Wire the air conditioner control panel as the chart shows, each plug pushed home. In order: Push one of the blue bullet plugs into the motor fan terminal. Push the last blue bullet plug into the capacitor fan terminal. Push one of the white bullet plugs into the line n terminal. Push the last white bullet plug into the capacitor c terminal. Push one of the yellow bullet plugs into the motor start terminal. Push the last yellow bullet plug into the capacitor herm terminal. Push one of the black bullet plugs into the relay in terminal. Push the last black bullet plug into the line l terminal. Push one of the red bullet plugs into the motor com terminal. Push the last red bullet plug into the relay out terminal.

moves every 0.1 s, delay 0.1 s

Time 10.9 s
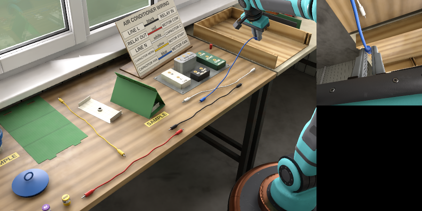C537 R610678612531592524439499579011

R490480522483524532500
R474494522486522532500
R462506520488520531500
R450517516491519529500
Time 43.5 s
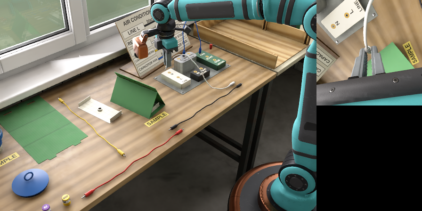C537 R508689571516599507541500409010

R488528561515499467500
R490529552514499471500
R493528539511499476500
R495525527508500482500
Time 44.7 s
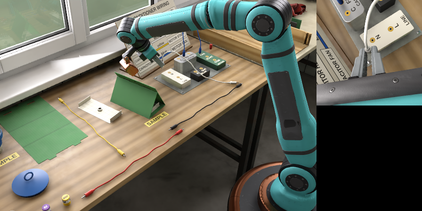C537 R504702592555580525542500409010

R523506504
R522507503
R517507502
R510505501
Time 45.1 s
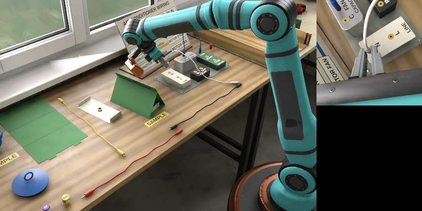C537 R510705593555580525542500409010

R505503500
R502501500
hold
hold
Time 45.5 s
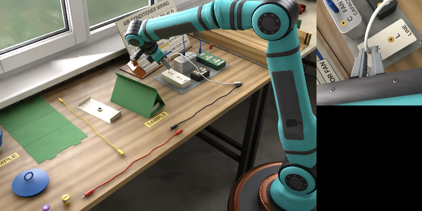C537 R511706594555580525542500409010

hold
R501500499
R501503499
R501505499
R501506499
R501506499
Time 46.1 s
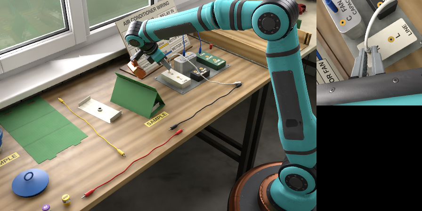C537 R511707593555580525542500409010

R501506499
R501507500
R501507500
R501508500
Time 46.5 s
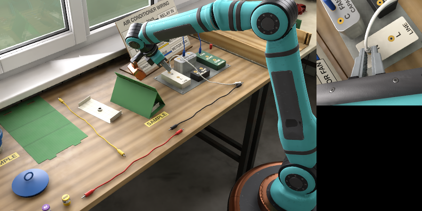C537 R512709593555580525542500409010

R501508500
R501509500
R501510500
R501510500
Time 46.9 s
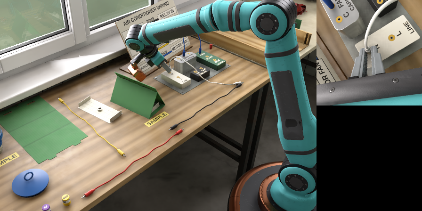C537 R512710593555579526542500409010

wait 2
R501502500
R501498500
R501498500500500501500
hold
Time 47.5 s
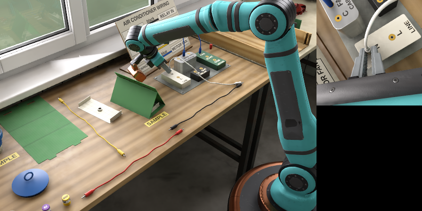C537 R512711593556579526542500409010

hold
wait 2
R501497499
hold
hold
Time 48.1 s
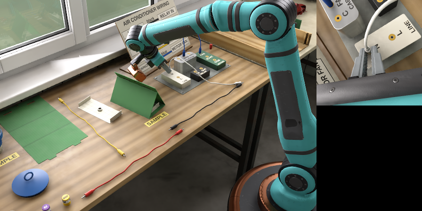C537 R512711593555580526542500409010

R501497500500500499511
hold
hold
hold
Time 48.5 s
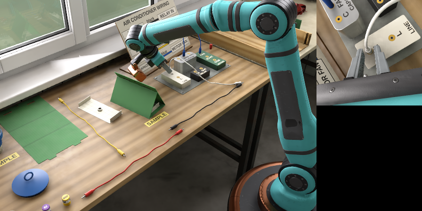C537 R512710593555579526542500409021

R497493498
R492484495500502501500
R485469490499506503500
R479453485498513506500
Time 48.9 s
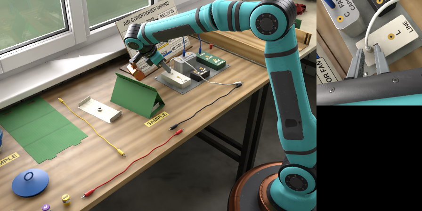C537 R510708593555579525541500409021

R478442482497521509500
R482439479497529512500
R490442479498536514506
R498448480499540515500
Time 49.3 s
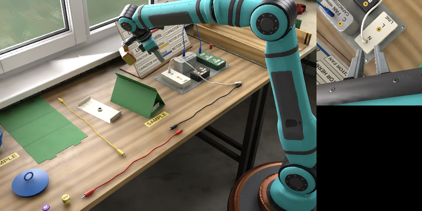C537 R504691587551585511519501402021

R506456482500542516500
R512463484502543516500
R518469486504544515500
R523473488505544514500
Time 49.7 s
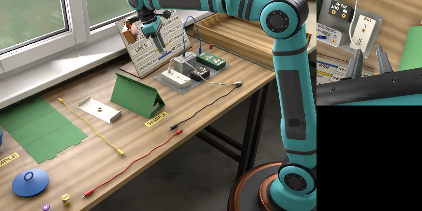C537 R506676581533594490467501406027

R528479490507544513500
R534485492508544512500
R539491495510544511500
R544497497511543510500
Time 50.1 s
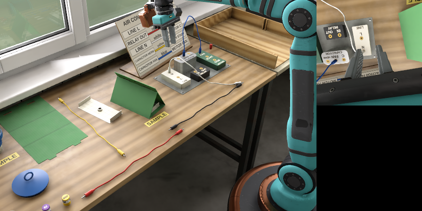C537 R514671579516598486431501428027

R548502499512543508500
R550506500513543506500
R551509500513543504500
R552511501514543503500
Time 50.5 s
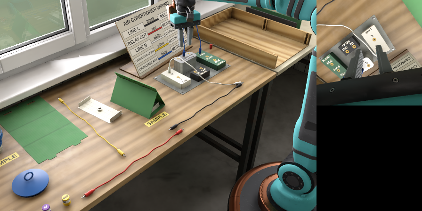C537 R529672579502600495405500468027

R552514501514543501500
R552517501514543499500
R552521501514543498500
R552524500514542496500
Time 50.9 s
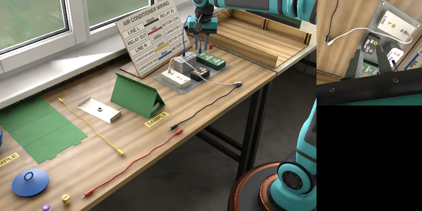C537 R545677579502600509401500515027

R552526500513542494500
R552529500512542493500
R551532501512542491500
R550535501511542490500
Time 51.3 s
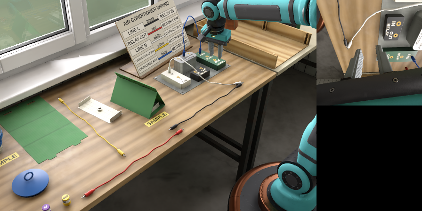C537 R561686580514597519419500558027

R548539501509541488500
R546543502508540488500
R540543502506535488500
R532539502504529490500
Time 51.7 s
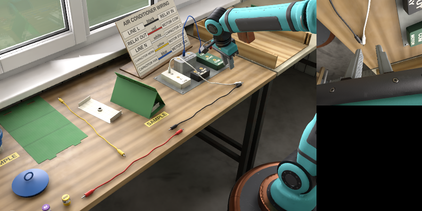C537 R576699580533593518452500588027

R521529501502520493500
R512517501
hold
hold
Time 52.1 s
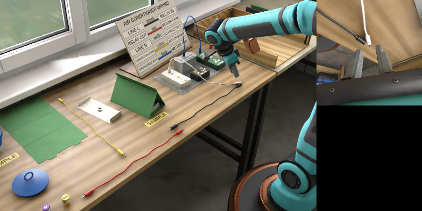C537 R583708581543590512472500596027

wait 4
R500499499
R500500499
hold
hold
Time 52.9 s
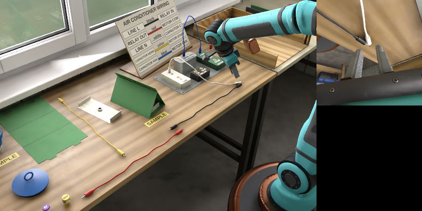C537 R583708581543589512473501596027

hold
R497504500503500494500
R494509502504500489500
R491517503505500485500
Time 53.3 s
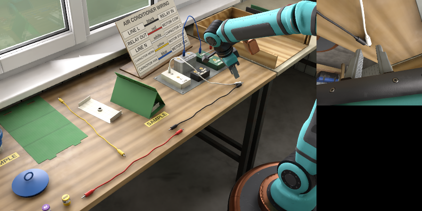C537 R582710581547587514472500596027

R492521503505499484500
R495522502504500486500
R498520500503500490500
R502515500502500493500
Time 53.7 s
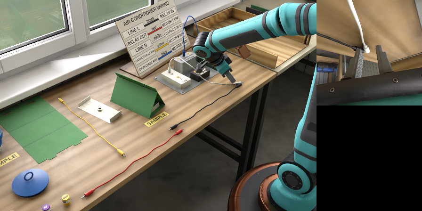C537 R580716582560578518472500596027

R505510499502500494500
R508504499502500493500
R510501500503500492500
R512500500503500492500
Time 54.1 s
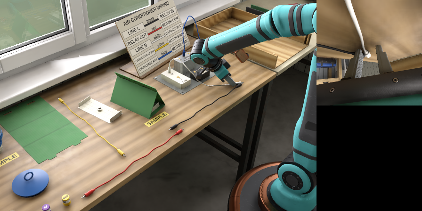C537 R582719582565574519472500596027

R514499500502500492500
R514499499502500492500
R512499499502500492500
R508499499
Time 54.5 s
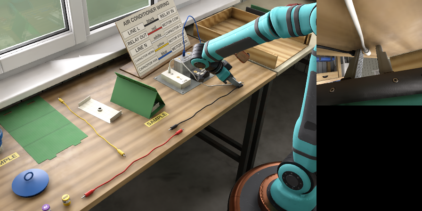C537 R586719582572566521472500596027

R505499500501500497473
hold
hold
R500499499
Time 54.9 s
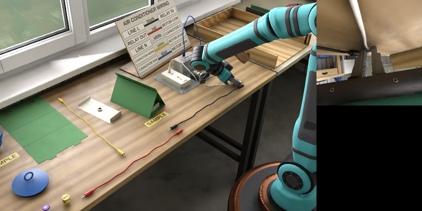C537 R587719582574564522472500596010

R500499499
hold
hold
R497490498499500502500
R494479497499501506500
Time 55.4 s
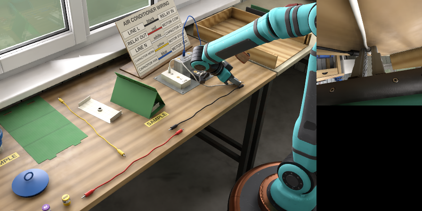C537 R587719582574564521472500596010

R489462495497502511500
R485449495496504515500
R481437495495506519500
R478430496495508523500
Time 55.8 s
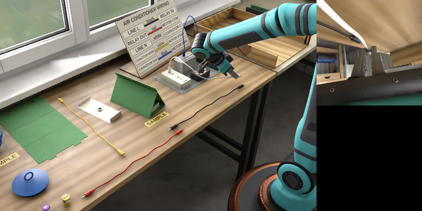C537 R582705581564575516476500597010

R476425498495510525500
R475424499496511527500
R473424502496513528500
R471425504497514530500
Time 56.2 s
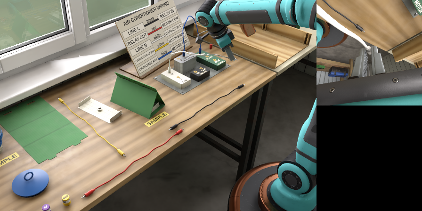C537 R575685581545589507486499599010

R467428507499516531500
R463433511500517532500
R458445515502519534500
R454459520504522535500
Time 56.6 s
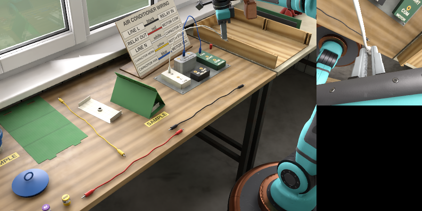C537 R565663583514599500503499600010

R451483524506523535500
R449506526508524535500
R451530527509523532500
R454547526510522529500
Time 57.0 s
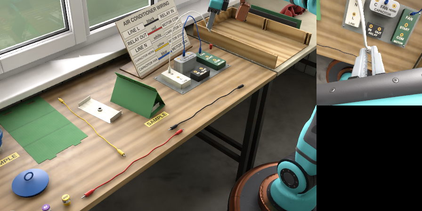C537 R549658591477597507528499596010

R459560525511520525500
R463567523511518522500
R469566520510516518500
R474561517509513515500
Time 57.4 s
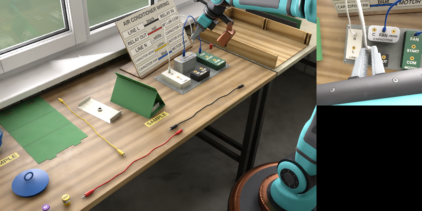C537 R535676599455586525548500588010

R480551512507510511500
R486541509506507508500
R492527505
hold
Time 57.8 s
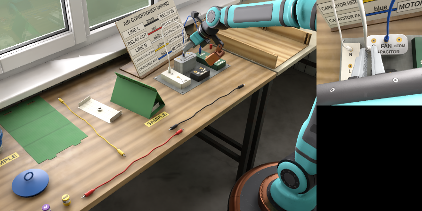C537 R528693604448577537558500582010

hold
hold
hold
hold
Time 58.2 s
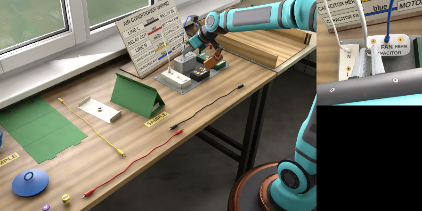C537 R528694604448577537558500581010

R495502506
R490504513
R486507517
R487508517
R490506512
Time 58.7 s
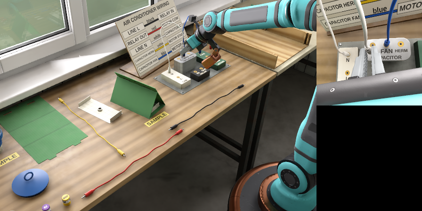C537 R526696607448577537558500581010

R495505507
R498503503
hold
hold
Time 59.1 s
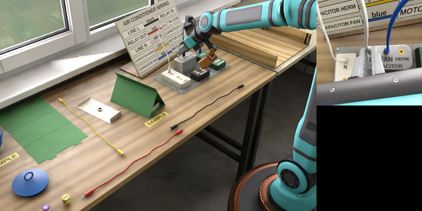C537 R523698610448577537558500581010

hold
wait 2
R500501499
R500503499
R500505499
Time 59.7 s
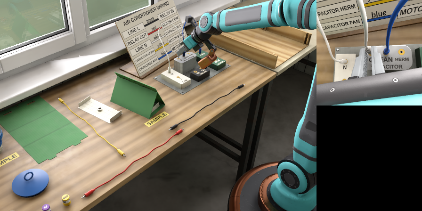C537 R523698610448577537558500581010

R501506499
R500507499
R500508499
R500509499
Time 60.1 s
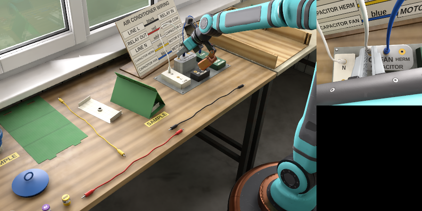C537 R523699610448576538558499581010

R500508499
R500510499
R500512499
R500513499
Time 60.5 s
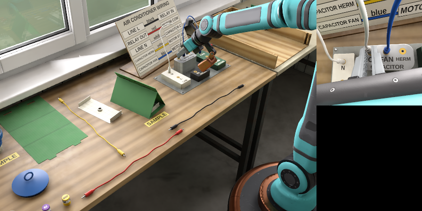C537 R523701610447576539558499581010

R500514499
hold
hold
hold
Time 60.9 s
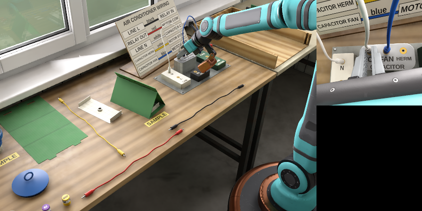C537 R523702610447575539558499581010

hold
R500512499499500499500
R500513499500500500500
hold
hold
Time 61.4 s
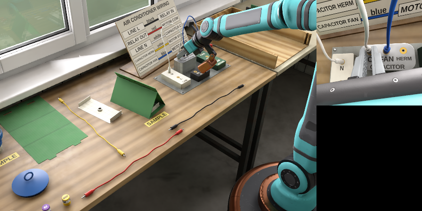C537 R523702610446574540558499581011

R500511499
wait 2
R500504499499500499500
R500498499500500500500
R500497499
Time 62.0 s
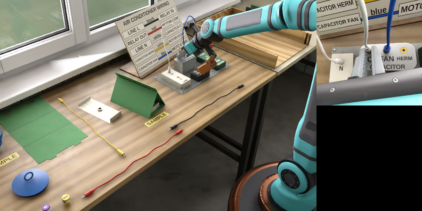C537 R523703610445573540559499581010

hold
hold
R500497499500500500511
hold
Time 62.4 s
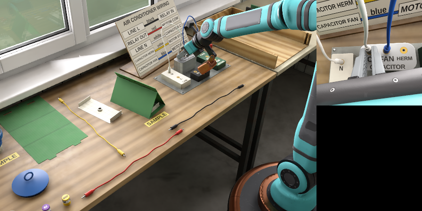C537 R523703610446574540559499581010

hold
hold
R502497498
R506490493500499500500
R512479486500498499500
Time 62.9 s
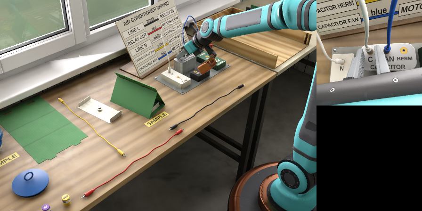C537 R523702610446574540559499581021

R519462478498495497500
R525447472497491495500
R526435470495486492500
R523428470494481489506
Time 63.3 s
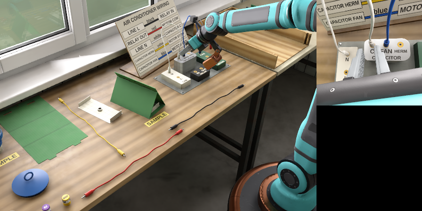C537 R529690604446576535553499585021

R516424473493476486500
R508425476493471483500
R498429478494467482500
R487436478496464481500
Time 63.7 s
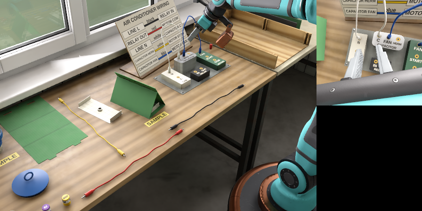C537 R534670596450585519534499594027

R473448476498462482500
R460461474499461483500
R448476472501461485500
R439488471502462487500
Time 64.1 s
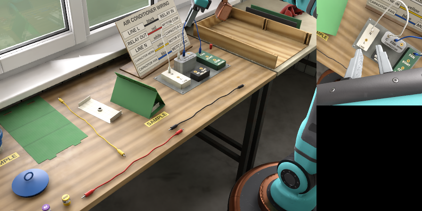C537 R527653589465594499494498600027

R434500470503463488500
R431508470504464489500
R430514470504465491500
R430518470505466492500
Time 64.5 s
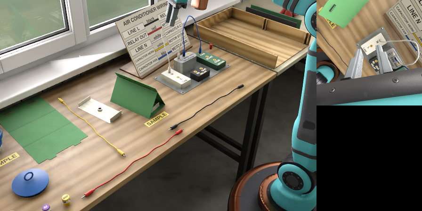C537 R508651581481598492455499589027

R431521470506466492500
R432524471508466492500
R433526471509466493500
R434528471510466494500
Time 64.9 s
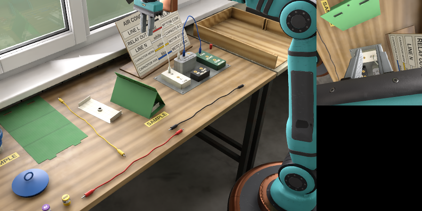C537 R486657572494600493425500566027

R435529472511466495500
R435530472512467495500
R434531473512467497500
R434532473512467498500
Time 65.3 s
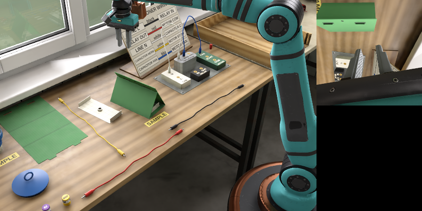C537 R462668562502600506405500530027

R434534474512467499500
R434535475513467500500
R433536476513467501500
R433537477513468503500
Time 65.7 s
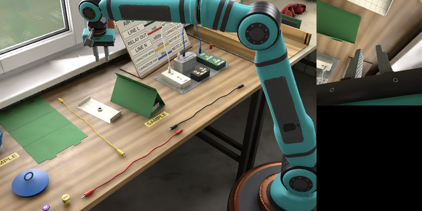C537 R443678554500598518400501498027

R434540479512468504500
R435542481512468505500
R438546484511468506500
R443548488510469507500
